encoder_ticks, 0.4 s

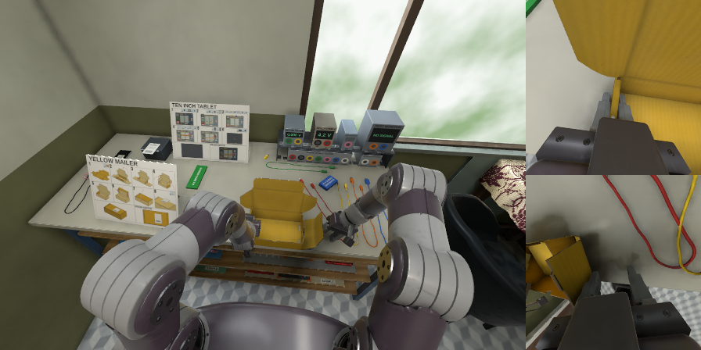R joints 14 37 35 85 41 36 -49, 445 -195 40, 0 40 -92, -2 -92 -40, 49. L joints -18 13 85 69 -153 36 167, 492 107 31, 73 3 -68, -2 -100 -7, 15. Torso joints 678. Base. Camera 21 7 795, 69 7 -72, 10 -100 0
2204,2474,2448,3012,2518,2453,1489,49,1839,2199,3013,2835,307,2452,3945,15,678,0,0,2048

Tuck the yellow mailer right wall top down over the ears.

2210,2479,2471,2984,2663,2592,1376,50,1834,2218,3023,2818,311,2488,3945,10,677,0,0,2048
